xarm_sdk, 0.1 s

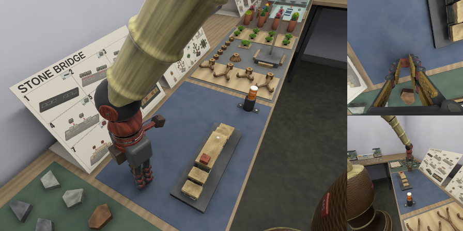R 639 172 32, 1 0 -100, -96 26 -1, 21. Base. Camera 397 365 545, 39 -60 -70, -86 -51 -4
arm.set_servo_cartesian([638.6, 172.3, 32.2, -179.5, 0.2, -105.2])
arm.set_gripper_position(136)
base.move(0.0, 0.0, 0.0)

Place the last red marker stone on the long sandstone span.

arm.set_servo_cartesian([621.4, 147.2, 57.3, -179.5, 0.1, -103.3])
arm.set_gripper_position(99)
base.move(0.1, -0.1, 0.0)
